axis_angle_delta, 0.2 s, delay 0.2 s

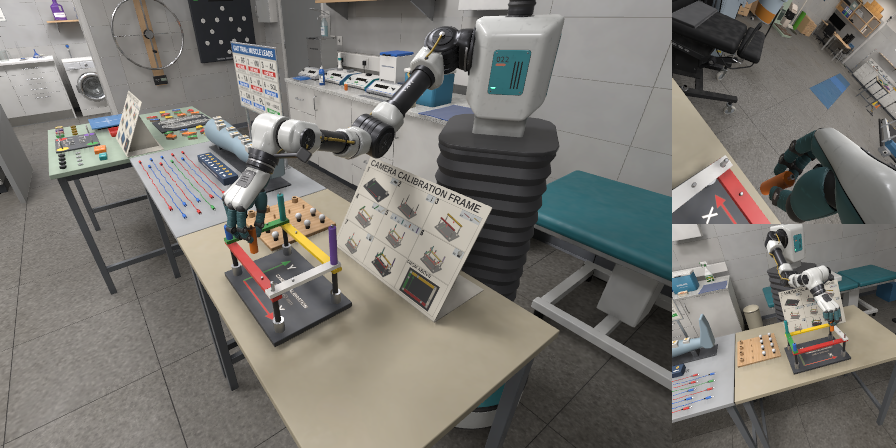R 647 -443 1046, 3 -1 -100, 98 -20 4, 9, tips 16 36 124, 23 62 124, 4 59 121, -10 40 66, -21 39 60. Base. Camera 1176 9 1466, -77 -37 -52, -41 91 -4

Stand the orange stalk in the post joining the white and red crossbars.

position: 3.6 5.9 -1.4; rotation: 0.01 -0.01 1.00 10.7; gripper: 0.0; thumb: 0.0 1.4 -0.5; index: -0.1 -0.7 -0.3; middle: 0.0 -0.7 -0.3; ring: 0.0 0.0 0.0; little: 0.0 0.0 0.0
base: 0.0 0.0 0.0
